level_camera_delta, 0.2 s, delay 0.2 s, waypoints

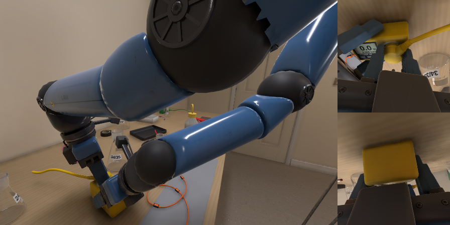R -142 301 320, -56 71 42, -61 0 -79, 64. L -171 260 336, 25 95 16, -56 1 83, 33. Base. Camera 324, 1 22 97, 100 -4 0

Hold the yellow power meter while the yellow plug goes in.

R501499499501500501490 L501492500500500500467 B500500500
